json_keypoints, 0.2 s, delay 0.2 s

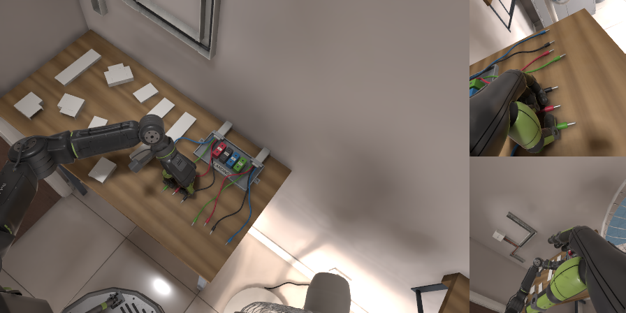R 307 -168 384, -11 99 -1, 99 11 -1, 96, tips 15 -12 123, 21 106 124, 4 106 125, -13 107 122, -28 104 102. L 491 235 -1, -19 -8 -98, -44 90 1, 7, tips 17 -31 107, 18 -63 108, 6 -43 74, -10 -41 66, -21 -39 60. Base. Camera 321 -88 1043, 33 27 -90, 80 -59 11
{"right": {"points": [320.5, -287.7, 385.6, 249.4, -175.0, 384.8, 364.6, -161.9, 383.2], "thumb": [14.9, -12.0, 123.1], "index": [21.1, 105.6, 124.2], "middle": [3.9, 106.3, 125.3], "ring": [-12.5, 106.7, 121.6], "little": [-28.2, 104.4, 102.2]}, "left": {"points": [514.1, 244.3, 116.5, 485.4, 247.6, -0.8, 497.4, 222.9, -1.2], "thumb": [17.2, -30.7, 106.5], "index": [18.0, -63.0, 107.9], "middle": [6.1, -43.2, 74.2], "ring": [-9.7, -40.7, 66.1], "little": [-21.5, -39.1, 59.7]}, "base": [0.0, 0.0, 0.000]}

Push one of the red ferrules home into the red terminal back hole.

{"right": {"points": [320.5, -287.7, 385.6, 249.4, -175.0, 384.7, 364.6, -162.0, 383.2]}, "left": {"points": [513.6, 244.2, 112.2, 484.9, 247.5, -5.1, 496.9, 222.8, -5.5], "thumb": [17.2, -30.7, 105.9], "index": [17.9, -62.7, 108.2], "middle": [6.0, -43.2, 74.6], "ring": [-9.8, -41.0, 66.2], "little": [-20.5, -39.1, 59.7]}, "base": [-0.1, 0.0, 0.000]}
